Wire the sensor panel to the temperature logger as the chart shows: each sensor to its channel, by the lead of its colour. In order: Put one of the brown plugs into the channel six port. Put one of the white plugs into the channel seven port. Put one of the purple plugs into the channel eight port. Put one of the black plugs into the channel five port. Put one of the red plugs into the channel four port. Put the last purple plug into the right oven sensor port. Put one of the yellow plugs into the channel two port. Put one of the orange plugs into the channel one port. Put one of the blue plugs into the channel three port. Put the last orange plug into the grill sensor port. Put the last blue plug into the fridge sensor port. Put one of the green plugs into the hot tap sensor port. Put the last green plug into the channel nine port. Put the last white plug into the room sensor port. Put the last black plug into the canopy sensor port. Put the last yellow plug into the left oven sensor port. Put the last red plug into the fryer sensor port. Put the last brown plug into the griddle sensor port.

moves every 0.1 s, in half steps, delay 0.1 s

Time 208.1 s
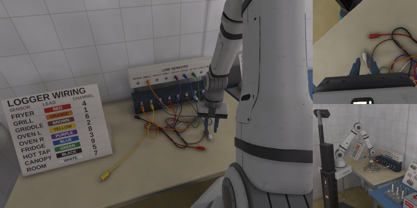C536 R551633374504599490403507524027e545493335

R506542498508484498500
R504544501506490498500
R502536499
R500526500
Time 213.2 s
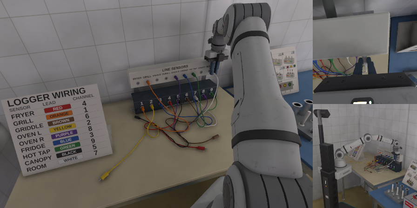C536 R572603454499600502597500526014e555527363

R497500511
R496500514
R496500514
R496500516
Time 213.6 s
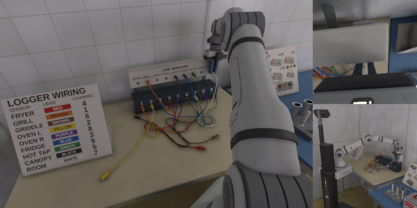C536 R571603456500600501597500525014e555531365

R496500520
R494500521
R496500520
R494502523
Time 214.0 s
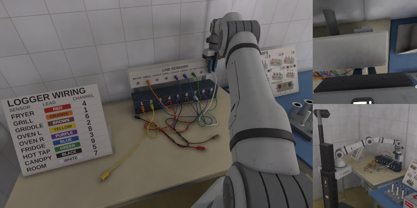C536 R571602458500600499597500525014e555537368

hold
hold
R498502509
R499502502
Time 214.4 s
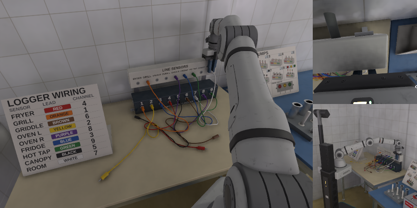C536 R571603459500600499597500525013e555540369

R500500500
R501500498
hold
hold
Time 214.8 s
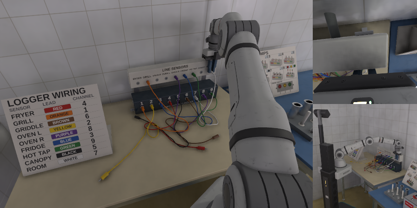C536 R571603459500600501597500525013e555536367

hold
R501500498500500500513
hold
hold
hold
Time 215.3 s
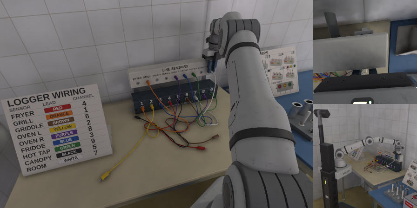C536 R571603459499600501597500525021e555535367

hold
hold
R499490496
R498472492500498500500
R488462487499496498500
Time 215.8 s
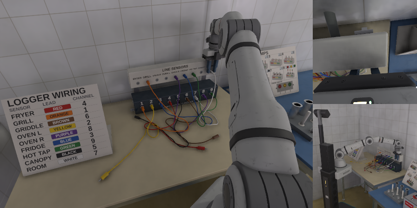C536 R571602459500600501597500525026e555535367

R473464481499494498500
R450474473501492498500
R427476468502486499500
R407478463503482497500
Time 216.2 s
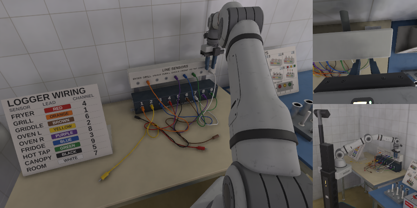C536 R565596455501600502596499529026e552526363

R389480465503480497500
R378480464503478497500
R376480464504476499500
R378482464506476498500
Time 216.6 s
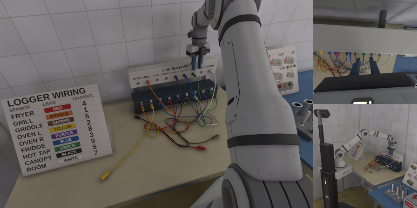C536 R544592448502600504591496542026e541512355

R379484466504476499500
R376486464504476499500
R376486463504476499500
R378488456504478499500
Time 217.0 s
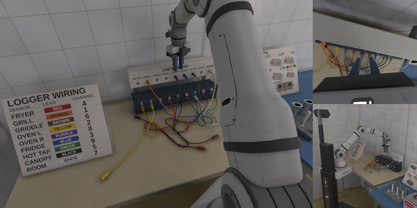C536 R519588440503600508582493557026e529504347

R380492451504478499500
R386502447504478499500
R389512444504478499500
R400528445504480499500
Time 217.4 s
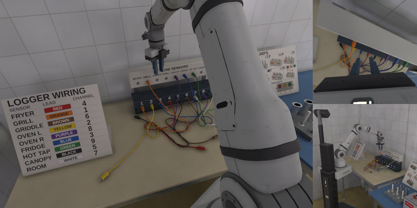C536 R494587431503599512572490569026e519499340

R413544449504482501500
R428566457502486501500
R440586462502488499500
R451602469502490499500
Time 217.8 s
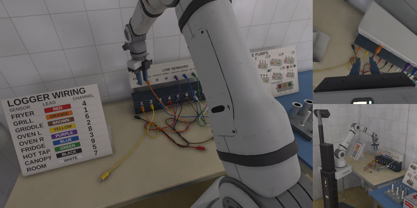C536 R476596420501599515563488577026e511498336

R461610474502490499500
R473604479502492499500
R478592484501494502500
R484568490501496502500
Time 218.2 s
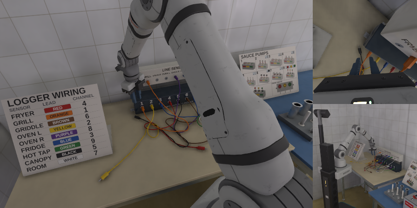C536 R467617414501599516557486581026e503505340

R492546494
R497526497
hold
hold
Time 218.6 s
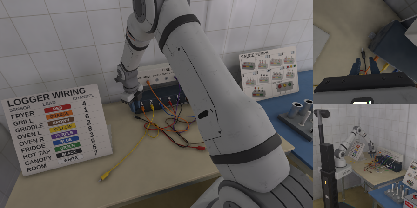C536 R465628413500599516556486582026e500510343

R500498500
hold
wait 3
R502512499500496500500
R502526501500492500500
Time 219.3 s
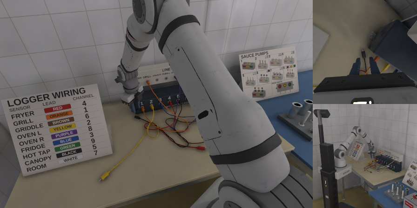C536 R465629413500599516555486582026e500510343

R504540501500490500500
R502544501500488500500
R502544499
R502538501502496499500
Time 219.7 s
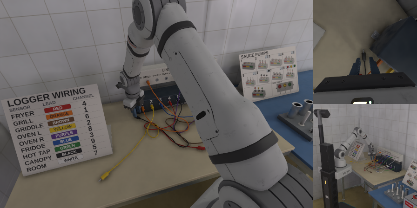C536 R466637413499599516549486586026e499514346

R502530499
R500520500
R500510500
hold
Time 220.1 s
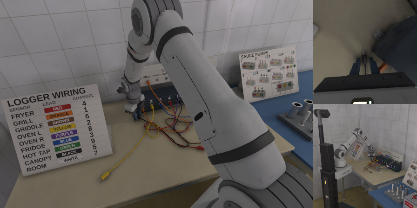C536 R466643413499599517548486586026e498517348

hold
R500500500500500500473
hold
hold
hold
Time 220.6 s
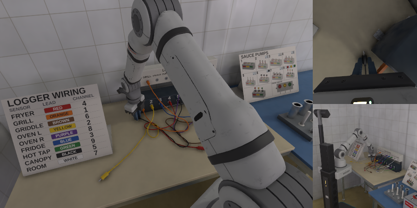C536 R466643413499599517548486586014e498518348

hold
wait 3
R501480498
R501456498
R505428494498502501500
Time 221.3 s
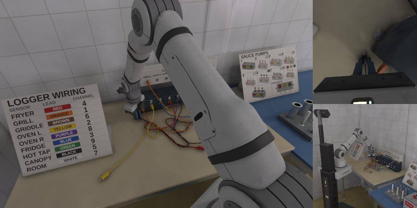C536 R466642413499599517548486586013e498517348

R509412489498504501500
R518396478498508501500
R527386467498510501500
R542390458498512501500
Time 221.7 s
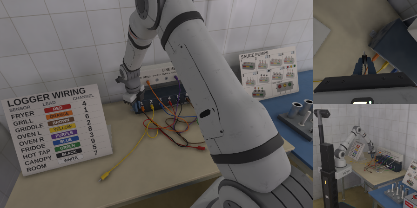C536 R468625411499599516551486585013e503506340

R554404457496514501500
R567426461496516501500
R577444466496518501500
R596464471496522501500
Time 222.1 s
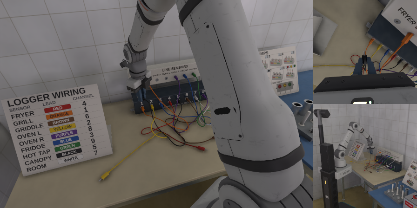C536 R478605403500599515559488580013e513492328

R610480477496524501500
R618496483496524501500
R614504488496524501500
R599506495496520501500
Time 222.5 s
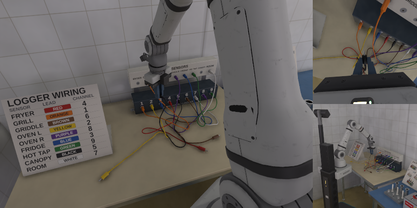C536 R499600398500599513571491570013e523486321

R583502504498516501500
R570496525498514501500
R564492545498514501500
R571490568498516501500
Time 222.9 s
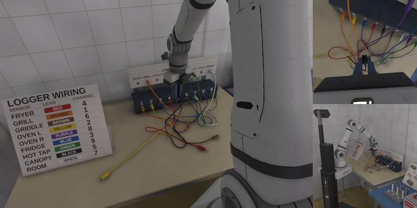C536 R517600399500599511579493560013e531485321

R579490582499518502500
R586488591499520502500
R587488595499522502500
R585490595499522502500
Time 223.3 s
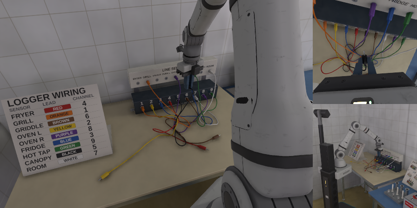C536 R533598415500600509586496550013e537491331

R585494595499522502500
R582500592501522502500
R574508586501520502500
R559518572501516502500
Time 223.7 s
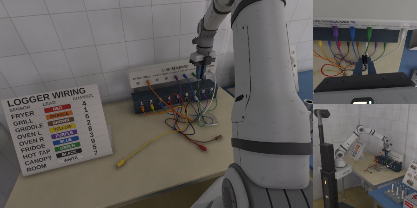C536 R550597434499600507593499536013e544502345

R542524556501514502500
R522526537
R509524522500504500500
R501516510
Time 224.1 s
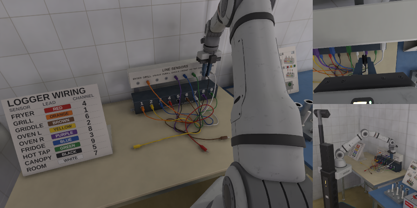C536 R560601447498600507596500527013e549513355

hold
hold
hold
hold
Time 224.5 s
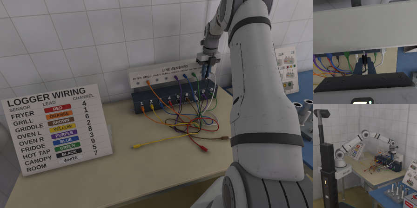C536 R560603448498600507597500526013e549515357

hold
hold
hold
hold
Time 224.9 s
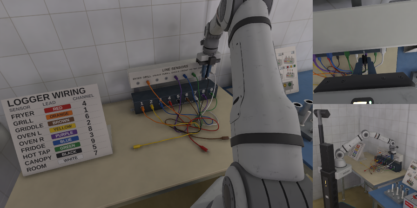C536 R560603448498600507597500526013e549515357

hold
R500498506
R500496515
R499498519
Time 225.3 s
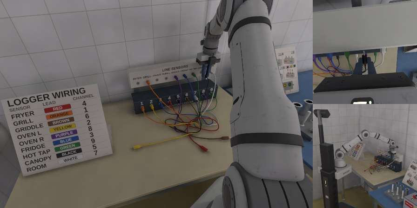C536 R560603448498600507597500526013e549515357

R497498518
R496500514
R496498514
R498500513
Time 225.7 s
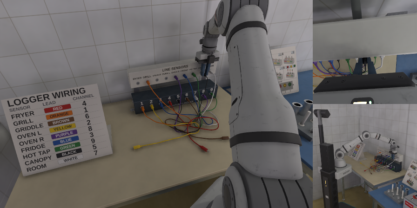C536 R559603452498600507597500526013e549519359

R496500516
R495500518
R494500521
R495500518
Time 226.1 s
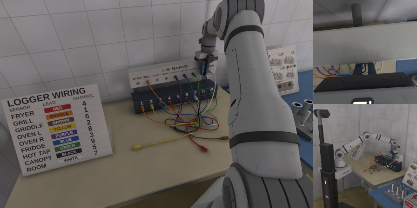C536 R559603454498600506597500526013e549522361

R494500521
R496500520
R497500511
R498500507
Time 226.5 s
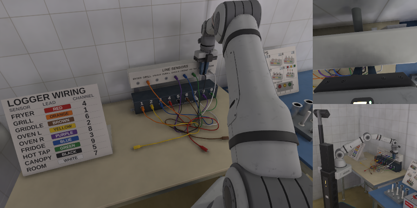C536 R558603455498600505597500526013e549524363

R501500502
R501500498
hold
R501500496
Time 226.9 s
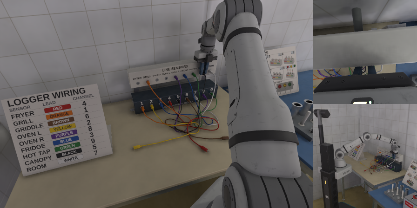C536 R558603455498600507597500526013e549523362

hold
hold
R501500496498500501514
hold
hold
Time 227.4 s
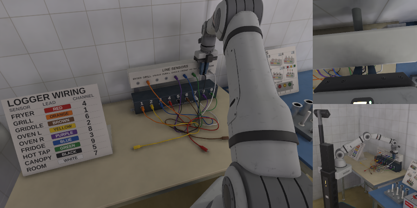C536 R558603455498600508597500526013e549522361

hold
hold
hold
R501496498
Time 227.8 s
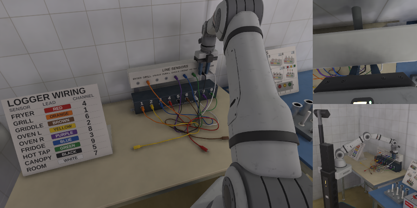C536 R558603455498600507597500526027e549522361

R500480494500498500500
R496466487
R486466475502492499500
R472476464502486499500
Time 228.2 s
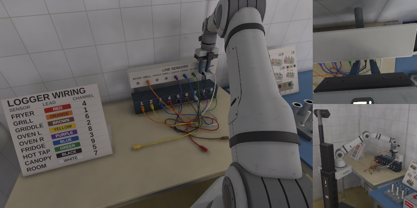C536 R558599453498600507596500527027e549520360

R455488449500478500500
R438496433500470500500
R423504419501462502500
R412510410502458501500
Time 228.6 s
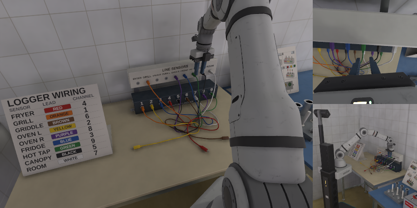C536 R546597439496600508588500547027e543505349

R409520406501456502500
R407524407501456502500
R409528408501456502500
R409528408501456502500
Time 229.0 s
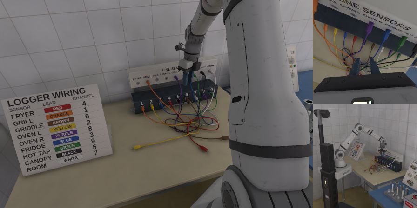C536 R529601423494600507572500569027e537497340

R409530408501456502500
R408530409501456502500
R408532409501456502500
R408530409499456502500
